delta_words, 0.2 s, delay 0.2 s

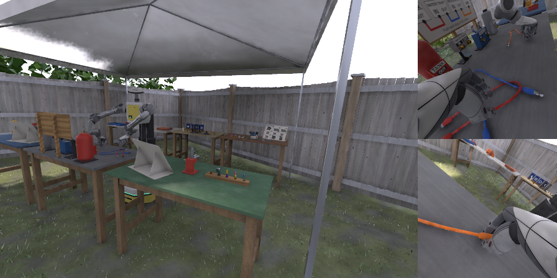R -1393 567 2228, -13 99 0, 17 3 99, 0, tips 18 47 132, 26 56 136, 7 52 132, -11 47 60. L -980 500 1996, -6 98 20, 94 -2 35, 24, tips 15 -31 134, 26 -71 136, 7 -71 135, -11 -43 71. Base. Camera 586, 1 19 98, 100 -4 0

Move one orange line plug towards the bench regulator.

R right 1 down 4 away 2 tipaway 0t500505498i498492497m500501500r500500500 L right 0 close 1t500501500i500500500m500500500r500499500 B500500500
